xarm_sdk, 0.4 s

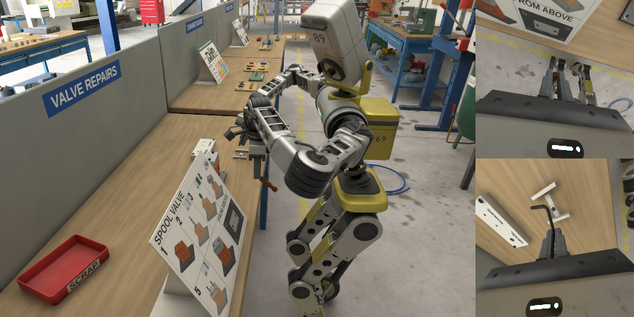R 396 -258 86, 30 4 -95, -91 33 -27, 4. L 312 217 216, 0 0 -100, 0 -100 0, 11. Base. Camera 287 1079 742, 9 -87 -48, -100 -9 -1
right.set_servo_cartesian([396.2, -257.8, 86.3, -164.3, 7.6, -107.7])
right.set_gripper_position(33)
left.set_servo_cartesian([312.4, 217.2, 216.3, -179.8, -0.2, -0.1])
left.set_gripper_position(83)
base.move(0.0, 0.0, 0.0)

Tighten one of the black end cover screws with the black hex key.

right.set_servo_cartesian([456.4, -179.5, 141.7, -194.0, 13.8, -130.7])
right.set_gripper_position(1)
left.set_servo_cartesian([312.6, 217.2, 216.5, -179.9, -0.1, -0.1])
left.set_gripper_position(0)
base.move(0.1, -0.1, 0.0)
